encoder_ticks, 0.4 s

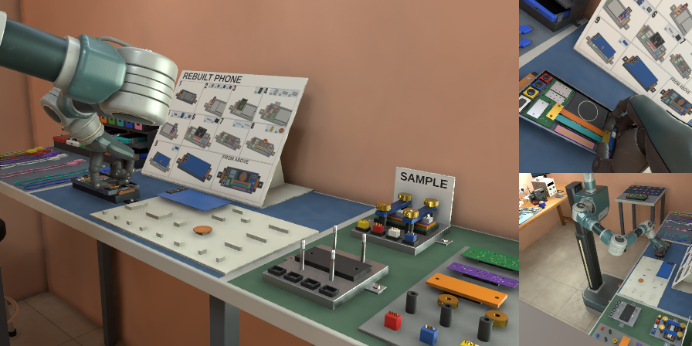R joints 70 19 -96 102 33 -82 94, 513 72 23, -3 3 -100, 100 -6 -4, 10, tips 18 29 106, 18 64 108, 6 45 65, -10 42 59, -21 41 53. Torso joints 686. Base. Camera -48 -876 332, 72 65 -25, 68 -74 1
2846,2260,958,3205,2428,1117,3121,10,18,29,106,18,64,108,6,45,65,-10,42,59,-21,41,53,686,0,0,2048

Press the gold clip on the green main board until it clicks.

2846,2260,958,3205,2429,1117,3121,14,18,26,106,17,67,108,6,44,71,-10,42,62,-21,41,56,686,0,0,2048
